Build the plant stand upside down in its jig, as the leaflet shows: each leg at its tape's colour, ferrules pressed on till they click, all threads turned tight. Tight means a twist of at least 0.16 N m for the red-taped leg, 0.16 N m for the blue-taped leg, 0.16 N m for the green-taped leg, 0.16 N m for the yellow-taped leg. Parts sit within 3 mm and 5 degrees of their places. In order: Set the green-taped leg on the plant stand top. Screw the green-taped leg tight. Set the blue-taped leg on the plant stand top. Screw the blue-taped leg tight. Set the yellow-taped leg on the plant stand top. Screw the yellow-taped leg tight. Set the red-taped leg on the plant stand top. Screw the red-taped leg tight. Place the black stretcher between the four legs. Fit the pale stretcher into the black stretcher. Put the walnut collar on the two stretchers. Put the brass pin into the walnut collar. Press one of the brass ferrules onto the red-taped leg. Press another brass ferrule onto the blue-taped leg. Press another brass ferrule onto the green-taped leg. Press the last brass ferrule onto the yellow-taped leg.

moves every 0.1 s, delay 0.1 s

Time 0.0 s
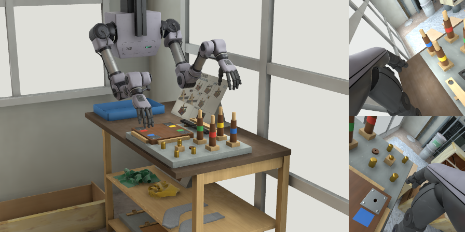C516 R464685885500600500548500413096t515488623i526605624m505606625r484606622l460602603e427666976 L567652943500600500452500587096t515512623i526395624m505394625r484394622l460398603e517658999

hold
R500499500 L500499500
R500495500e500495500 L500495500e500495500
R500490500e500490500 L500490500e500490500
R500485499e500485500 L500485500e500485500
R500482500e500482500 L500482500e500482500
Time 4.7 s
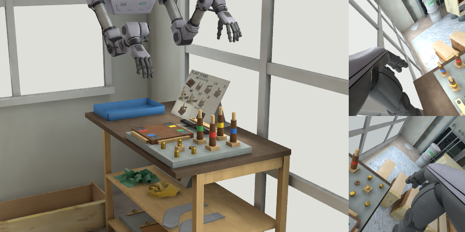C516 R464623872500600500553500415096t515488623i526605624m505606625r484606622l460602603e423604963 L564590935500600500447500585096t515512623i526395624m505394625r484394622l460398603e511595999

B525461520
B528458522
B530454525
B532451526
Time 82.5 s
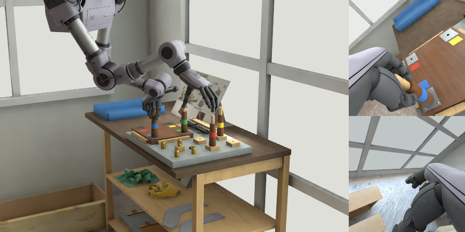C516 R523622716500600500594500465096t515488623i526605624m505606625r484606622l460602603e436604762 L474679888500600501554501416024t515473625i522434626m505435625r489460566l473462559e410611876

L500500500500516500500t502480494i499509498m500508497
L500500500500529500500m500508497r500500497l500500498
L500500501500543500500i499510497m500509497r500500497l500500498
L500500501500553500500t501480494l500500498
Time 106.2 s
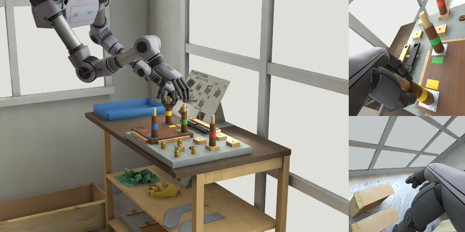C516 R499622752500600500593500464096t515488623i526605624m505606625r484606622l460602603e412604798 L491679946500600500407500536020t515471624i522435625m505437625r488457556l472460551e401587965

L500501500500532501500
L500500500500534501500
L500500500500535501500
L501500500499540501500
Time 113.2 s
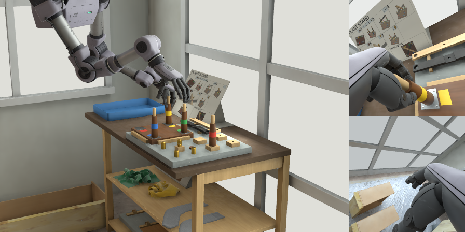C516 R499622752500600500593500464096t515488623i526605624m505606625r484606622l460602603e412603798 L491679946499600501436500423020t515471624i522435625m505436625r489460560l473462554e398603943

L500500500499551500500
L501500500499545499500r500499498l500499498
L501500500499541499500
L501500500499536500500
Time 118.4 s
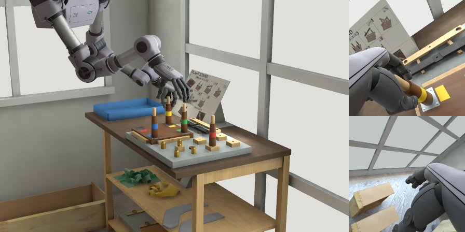C516 R499622752500600500593500464096t515488623i526605624m505606625r484606622l460602603e412604798 L491679946500600499424500435034t515478624i523429626m505429625r489460566l473462559e397602945

L501500500501445501500
L501499499501444501500
L500499500501444501500
L500499500501444502500
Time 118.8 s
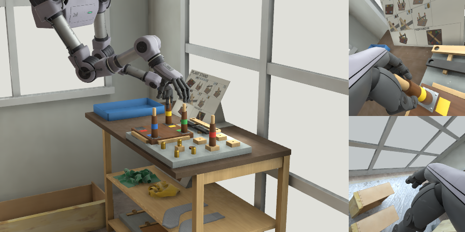C516 R499622752500600500593500464096t515488623i526605624m505606625r484606622l460602603e412604798 L491679946501600499485499401034t515478624i523429626m505429625r489460566l473462559e411609931

L500499500501459502500
L500499500501481501500
hold
hold
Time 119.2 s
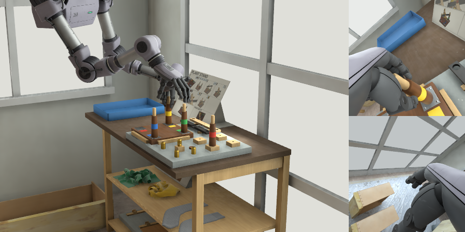C516 R499622752500600500593500464096t515488623i526605624m505606625r484606622l460602603e412604798 L491679946501600500551499414034t515478624i523429626m505429625r489460566l473462559e425610926

Lt500501500i500502499
Lt500497500i500505499m500503500
L500500500500501501500t500494500i500505500m500507500
Lt500490500m500504500
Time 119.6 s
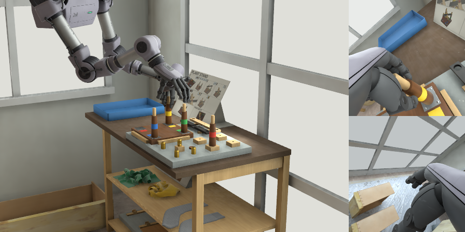C516 R499622752500600500593500464096t515488623i526605624m505606625r484606622l460602603e412604798 L491679946500600500551500414032t515477624i522431625m505430625r489460566l473462559e425610926

L500500500500501500500t500497500i500499500m500504500
L500500500500502500500t500501500i500501500m500501500
L500500500500503500500t501493498i500506499m500505499r500500499
L500500500500511500500t502484495i499510498m500508497r500500497l500500498
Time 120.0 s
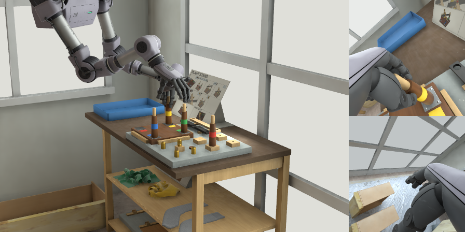C516 R499622752500600500593500464096t515488623i526605624m505606625r484606622l460602603e412604798 L491679946500600500549500413024t515473624i522433625m505434625r489460566l473462559e425610926

L500500500500522500500
L500500500500537500500t501484496i499509498m500508497r500500497l500500497
L501500501500548499500r500500497
L501500500499555499500t501483495l500500498
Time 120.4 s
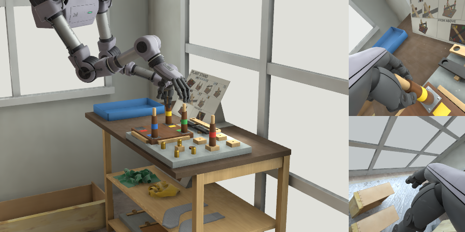C516 R499622752500600500593500464096t515488623i526605624m505606625r484606622l460602603e412604798 L491679946499600500520500402021t515471624i522434625m505436625r489460563l473462557e417610928

L501500500499555499500t501481494i499510497m500508497r500500497l500500498
L501500500500556499500t502478492i499511496m500510496l500500498
L501500500500556499500t503477492r500499497l500499498
L501500500499556500500l500499498
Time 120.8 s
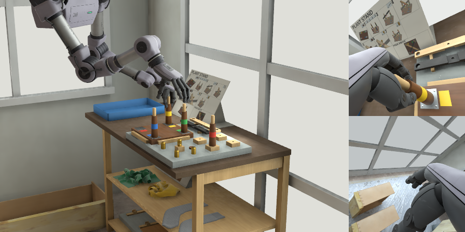C516 R499623752500600500593500464096t515488623i526605624m505606625r484606622l460602603e412604798 L491679946499600501434500425020t515471624i522435625m505436625r489460559l473462554e400605939

L501500500498555500500r500499498l500499498
L501500500498551499500
L501500500498544499500
L501500500499540500500r500499499l500499499
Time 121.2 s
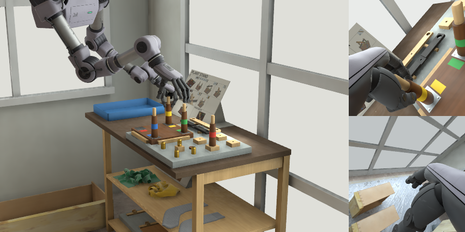C516 R499623752500600500593500464096t515488623i526605624m505606625r484606622l460602603e412604798 L491679946499600501401499484020t515471624i522435625m505436625r488459557l473461552e396594956

L501500500499536500500
L501500500499533500500
L501500500499533500500
L501500500500534501500
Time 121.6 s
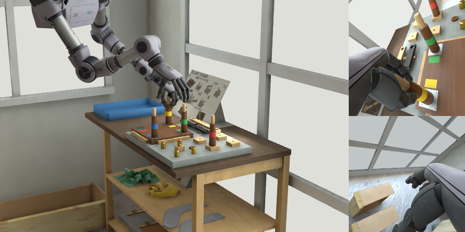C516 R499623752500600500593500464096t515488623i526605624m505606625r484606622l460602603e412604798 L491679946499600500407499537020t515471624i522435625m505437625r488458556l472460551e402586966

L501500499500533501500
L501500499499534501500
L501500499499540501500
L501500499499548501500
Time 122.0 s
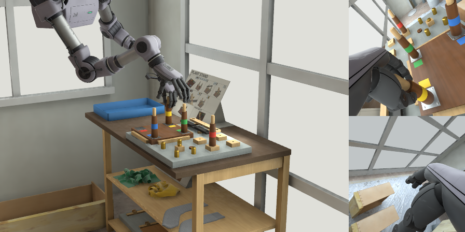C516 R499623752500600500593500464096t515488623i526605624m505606625r484606622l460602603e412604798 L491679946500600501441499581020t516471624i522435625m505437625r488458556l472460551e415580971

L501500499499555501500
L501500499499556502500t500478492i499512497r500499500l500499500
L500500499500556502500
L500500499500556502500
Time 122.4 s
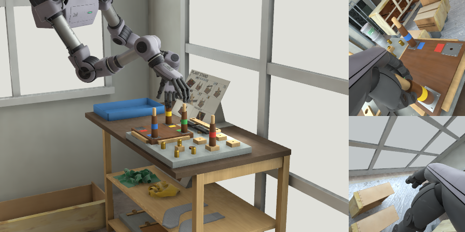C516 R499622752500600500593500464096t515488623i526605624m505606625r484606622l460602603e412604798 L491679946501600501516499599020t516470624i522434625m505437625r488457556l472460551e429587962

L500500499500557502500
L500500498501555502500
L500500498501556501500
L500500499501556501500
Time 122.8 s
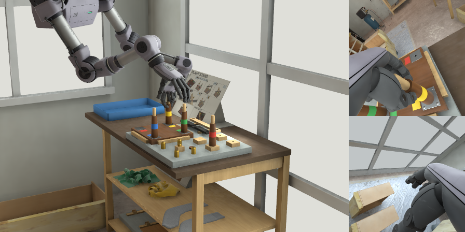C516 R499622752500600500593500464096t515488623i526605624m505606625r484606622l460602603e412604798 L491679946501600500583499555020t515470624i522435625m505436625r488457556l472459551e443596945

L500500499501541501500
L500500499502521501500
hold
L500500499501500501500
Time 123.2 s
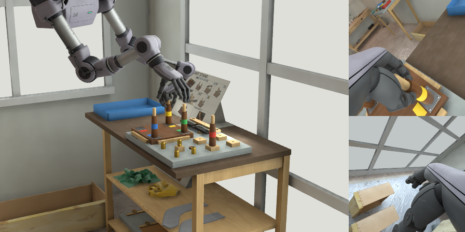C516 R499622752500600500593500464096t515488623i526605624m505606625r484606622l460602603e412604798 L491679946501600500599499511020t515470624i522435625m505436625r488457556l472459551e444601934

hold
Lt501480493
L499500499500499500500t500490497i500506498m500505498
L499500499500498500500t501500500i500499500m500500501
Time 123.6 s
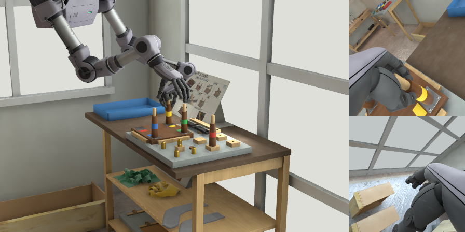C516 R499622752500600500593500464096t515488623i526605624m505606625r484606622l460602603e412604798 L491679946500600500599500511020t515470624i522435625m505436625r488457556l472459551e445601933

L500500499500490500500t500501500m500499500
L500500500500478500500i500499500m500499500
L500500501500464500500i500499500m500499500
L499500501500453500500t500501500i500499500m500498500
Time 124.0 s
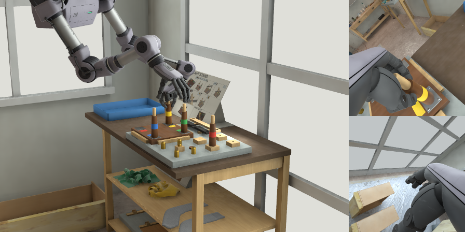C516 R499622752500600500593500464096t515488623i526605624m505606625r484606622l460602603e412604798 L491680946500600501594500533024t515473624i522433625m505435625r488457556l472459551e445599936

L499499501500447500500t500505500i500495500m500494500r500501501l500500501
L499499501499446500500t501506500r500502505l500501504
L500499501499445499500t501504500i500498500r500503506l501503505
L500499501499444499500t500501500r500502506l501502506
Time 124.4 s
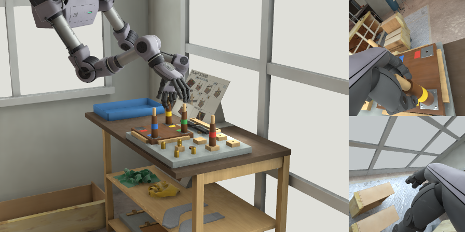C516 R499622752500600500593500464096t515488623i526605624m505606625r484606622l460602603e412604798 L491680946499600501555499584033t515477624i523429625m505430625r488458558l472460552e439594950

L499499500499444499500r500501505
L499500500499445499500l500500503
L499500500499450499500r500500502
L499500500499456499500r500500501
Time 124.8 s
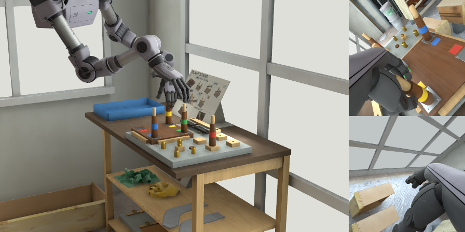C516 R499622752500600500593500464096t515488623i526605624m505606625r484606622l460602603e412604798 L491680946498600501468498595034t515478624i523429625m505429625r489460565l473462559e424584966

L499500500500459499500
L499500500500463499500
L500500499500465498500
L500500499500467498500
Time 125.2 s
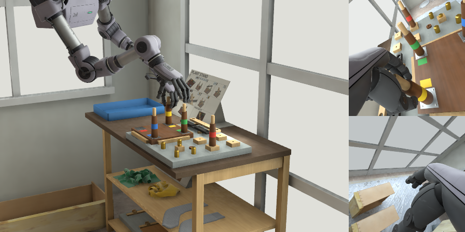C516 R499622752500600500593500464096t515488623i526605624m505606625r484606622l460602603e412604798 L491680946498600500421498561034t515478624i523429625m505429625r489460566l473462559e411581970

L500500498500466499500
L500499498501466499500
L500500499501466499500
L499501500501463499500
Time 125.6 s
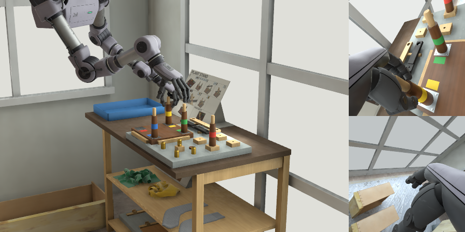C516 R499622752500600500593500464096t515488623i526605624m505606625r484606622l460602603e412604798 L491679946498600500403498522034t515478624i523429625m505429625r489460566l473462559e400588963

L500501500501454499500
L501500499501447499500
L501500499502446499500
L501499500502445500500
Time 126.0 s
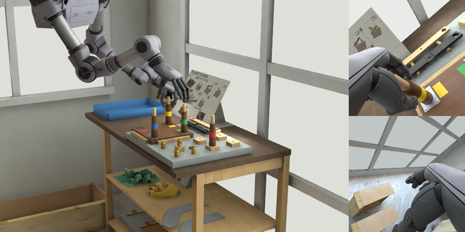C516 R499622752500600500593500464096t515488623i526605624m505606625r484606622l460602603e412604798 L491679946499600499413499451034t515478624i523429625m505429625r489460566l473462559e396597951

L500500500501444500500
L501499500501444500500
L500500500502445501500
L500499499501444501500
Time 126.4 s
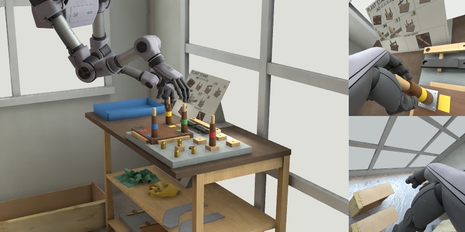C516 R499623752500600500593500464096t515488623i526605624m505606625r484606622l460602603e412604798 L491679946501600499475499403034t515478624i523429625m505429625r489460566l473462559e404607935

L500499500501445501500
L500499500501453501500
L501499500501473502500
hold
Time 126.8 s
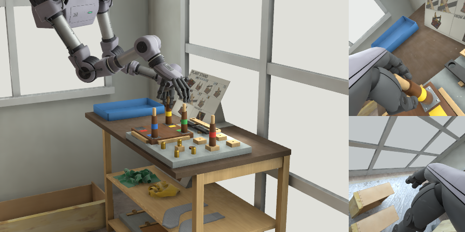C516 R499622752500600500593500464096t515488623i526605624m505606625r484606622l460602603e412604798 L491679946501600500544499410034t515478624i523429625m505429625r489460566l473462559e422610927

hold
hold
Lt500498500i500503500m500503500
Lt500494500i499505500m500505500
L500500500500501500500t500491500i499506500m500505500
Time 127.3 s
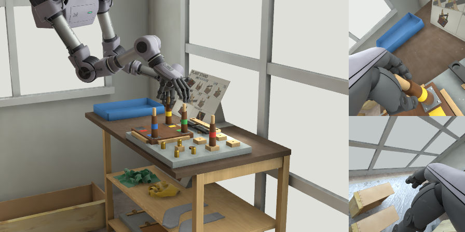C516 R499622752500600500593500464096t515488623i526605624m505606625r484606622l460602603e412604798 L491679946499600500547500412033t515478624i523430626m505430625r489460566l473462559e424610926

Lt500497500i499506500m500505500
L500500500500502500500t500502500i500501500m500505500
L500500500500503500500t501496499i500504499m500502499
L500500499500511500500t502485496i499507497m500505497r500499498l500500498
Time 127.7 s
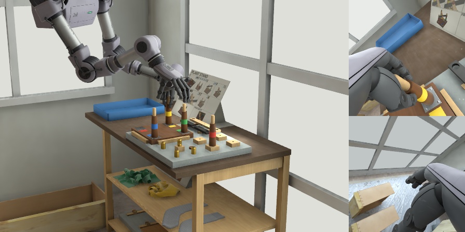C516 R499622752500600500593500464096t515488623i526605624m505606625r484606622l460602603e412604798 L491679946499600500545500411024t515474624i522434626m505435626r489460566l473462559e424610926

L500500499500522500500t502482495i499509497m500505497r500500497
L500500500500537499500t501484496m500506498r500500497l500500497
L500500500500548499500t501484495i499510497m500507497r500500497
L500500500500555500500r500500497l500500498
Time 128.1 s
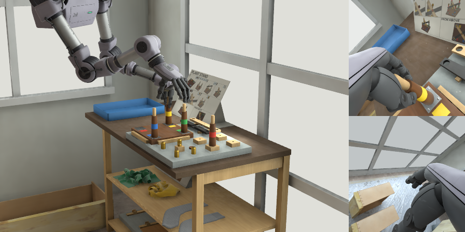C516 R499622752500600500593500464096t515488623i526605624m505606625r484606622l460602603e412604798 L491679946499600500516500401021t515471624i522435625m505436625r489460563l473462557e416610928

L500500500500556500500t501482494i499511497m500508497r500500497l500500498
L500500501499555499500t501479493i499512496m500509496r500499497l500500498
L500500501499555499500i499513496m500510496r500499497l500499498
L501500500499555499500l500499498
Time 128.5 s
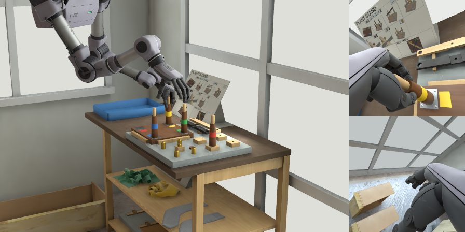C516 R499622752500600500593500464096t515488623i526605624m505606625r484606622l460602603e412603798 L491680946499600501439500421020t515470624i522435625m505436625r489459559l473462554e400605940

L500500500499555500500t502478493r500499498l500499498
L500499500499548500500
L501499500499542499500
L501500500499539499500r500499499l500499499
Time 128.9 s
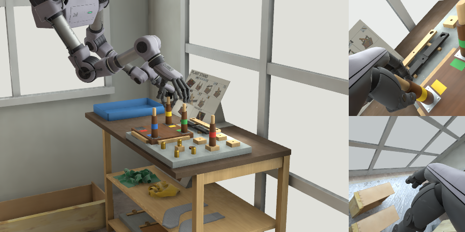C516 R499623752500600500593500464096t515488623i526605624m505606625r484606622l460602603e412604798 L491680946499600501401499486020t514471624i522435625m505436624r488458556l472461552e396594956

L501500500499537500500
L501500501499534500500
L501500500500533501500
L501500500500533501500
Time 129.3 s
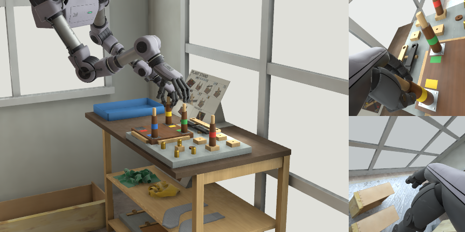C516 R499622752500600500593500464096t515488623i526605624m505606625r484606622l460602603e412603798 L491680946500600501408500539020t514471624i522436625m505436624r488457555l472460551e402586965

L501500500500533501500
L501500500499534501500
L501500500499539501500
L501500499499547501500
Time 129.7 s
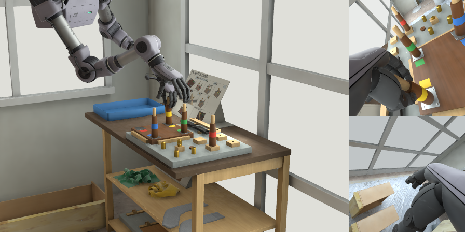C516 R499623752500600500593500464096t515488623i526605624m505606625r484606622l460602603e412604798 L491680946500600501437499577020t515471624i522436625m505437624r488457555l472460551e414580971

L501500499499553501500
L501500499499556501500
L501500499500556501500
L501500499500555501500
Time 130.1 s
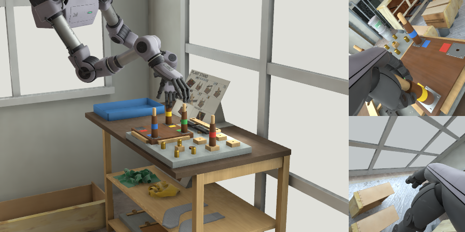C516 R499623752500600500593500464096t515488623i526605624m505606625r484606622l460602603e412604798 L491680946501600500505500600020t515471624i522435625m505437624r488457555l472460551e429587962

L501500499501555502500
L500500499501555502500
L500500499501557502500
L500500499501556501500
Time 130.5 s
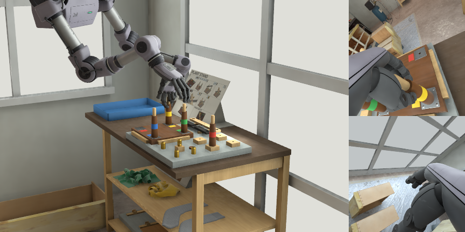C516 R499622752500600500593500464096t515488623i526605624m505606625r484606622l460602603e412604798 L491680946501600499576499565020t515471624i522435625m505436625r488457555l472460551e442595945

L500500498502544501500
L500500498502522501500
hold
hold
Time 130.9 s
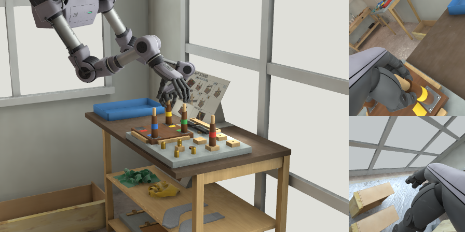C516 R499622752500600500593500464096t515488623i526605624m505606625r484606622l460602603e412604798 L491680946501600499599499511020t515471624i522435625m505436625r488457555l472460551e444601934

hold
L500500499500498501500t501488497i500506499m500504499
L500500499500495501500t500499500i500501500m500501500
L500500499500485500500t500501500i500499500m500499500
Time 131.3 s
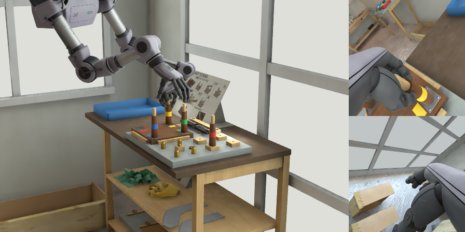C516 R499622752500600500593500464096t515488623i526605624m505606625r484606622l460602603e412604798 L491680946500600500599500511020t515471624i522435625m505436625r488457555l472460551e444601934

L499500499500473500500
L499500500500459500500t500500499i500500499m500499500
L499500501500448500500t500501500i500499500m500498500
L499500502500443500500t501504500i500495500m500495500r500500501
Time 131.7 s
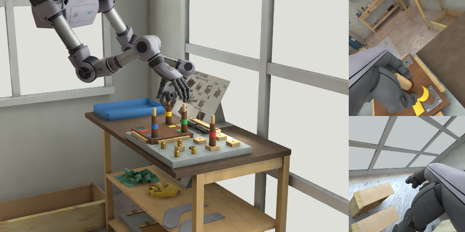C516 R499622752500600500593500464096t515488623i526605624m505606625r484606622l460602603e412604798 L491680945500600500592500539024t515473624i522433625m505435625r488457555l472460551e444598940

L499499501499442500500t501505500m500495500r500502505l500501504
L499499501499441500500i500497500r500503506
L500499501499441499500t500501500r500502507l500501504
L500500501499441499500m500499500r500501505l500501504
